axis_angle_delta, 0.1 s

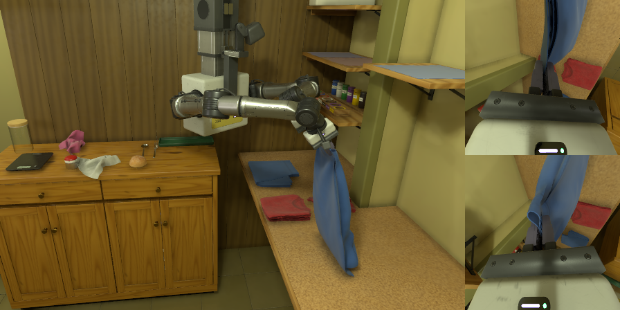R 732 -108 453, 24 52 -82, -46 -68 -57, 5. L 627 -36 454, 50 32 -81, -55 -61 -58, 5. Base. Camera 1304 -1105 891, -67 63 -39, 68 73 2

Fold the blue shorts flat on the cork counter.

right position: 0.0 0.0 0.1; rotation: -0.85 0.52 -0.05 0.1; gripper: 0.2
left position: 0.0 0.0 0.1; rotation: -0.65 0.76 0.03 0.1; gripper: 0.0
base: 0.0 0.0 0.0
